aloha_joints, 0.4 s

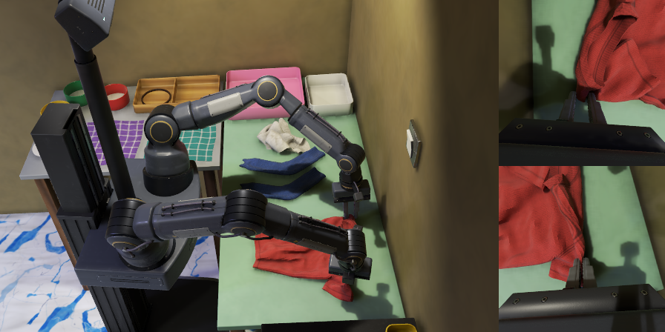R joints 1 67 0 59 -8 52 -79, 632 -142 37, 3 24 -97, 99 -13 0, 3. L joints 6 72 22 56 -44 58 -57, 645 114 30, 6 -10 -99, -99 -14 -5, 20. Torso joints 536. Base. Camera 527 -1093 1368, -12 72 -68, 99 11 -6
[0.097, 1.264, 0.390, 0.973, -0.761, 1.010, -0.986, 0.18, 0.023, 1.164, 0.007, 1.037, -0.145, 0.910, -1.377, 0.03, 0.536, 0.000, 0.000, 0.000]

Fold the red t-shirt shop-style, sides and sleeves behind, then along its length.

[0.094, 1.268, 0.390, 0.964, -0.760, 1.014, -0.988, 0.18, 0.023, 1.164, 0.007, 1.037, -0.144, 0.910, -1.377, 0.00, 0.536, 0.000, 0.000, -0.001]
